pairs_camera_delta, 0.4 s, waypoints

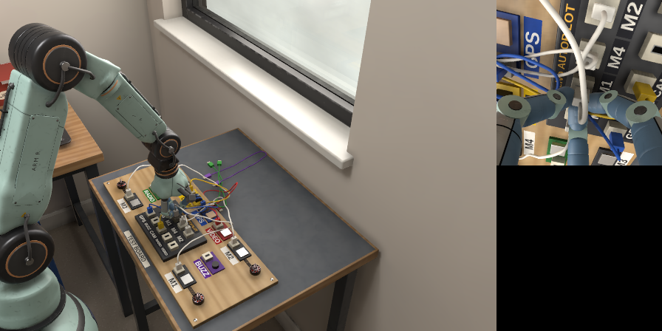R -202 123 1279, 2 72 69, -97 19 -17, 3, tips 0 -12 146, 6 11 145, -4 1 141. Base. Camera 934, 0 -79 -61

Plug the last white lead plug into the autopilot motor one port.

position x=+1 y=+6 z=+6 rotation rx=-2.3 ry=-2.0 rz=+2.7 grip=-3 thumb thumb_x=+0 thumb_y=+14 thumb_z=-7 index index_x=-14 index_y=-15 index_z=-10 middle middle_x=+9 middle_y=-4 middle_z=-5 | base forward=+0 left=+0 turn_left=+0.0
